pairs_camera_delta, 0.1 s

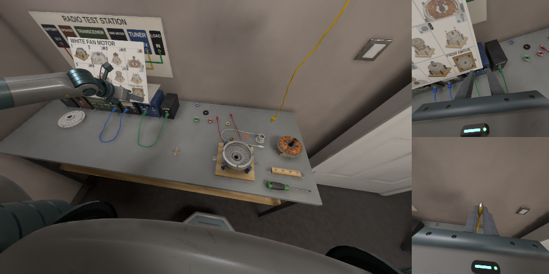R 339 -380 296, 14 -40 91, 99 13 -9, 15. L -359 -201 718, 21 -7 97, 95 27 -19, 37. Base. Camera 662, 0 -59 -81

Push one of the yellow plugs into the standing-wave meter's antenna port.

R: position x=+0 y=+0 z=+0 grip=-15 | L: position x=+0 y=+0 z=+0 | base forward=+0 left=+0 turn_left=+0.0
